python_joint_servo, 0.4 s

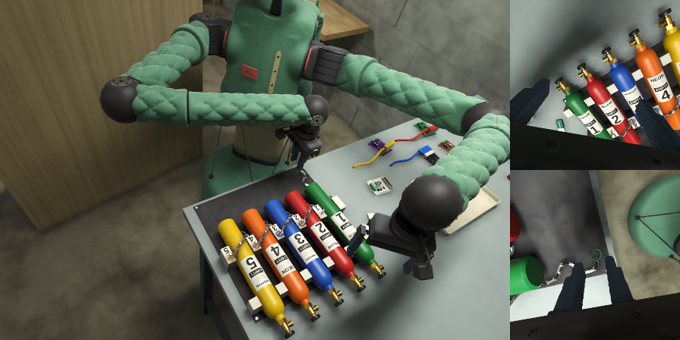R joints 97 6 -87 118 97 -90 -21, 461 217 61, 0 0 -100, -72 -69 0, 26. L joints 113 54 -98 88 103 -101 34, 826 426 222, 0 0 -100, 0 -100 0, 110. Torso joints 452. Camera 1208 184 832, -65 -8 -76, -26 96 12
right.servo_j([1.700, 0.107, -1.518, 2.067, 1.701, -1.568, -0.367])
right.gripper.move(0.026)
left.servo_j([1.979, 0.948, -1.709, 1.529, 1.792, -1.770, 0.587])
left.gripper.move(0.110)
torso.move(0.452)

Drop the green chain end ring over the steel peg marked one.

right.servo_j([1.653, 0.104, -1.572, 2.076, 1.632, -1.538, -0.330])
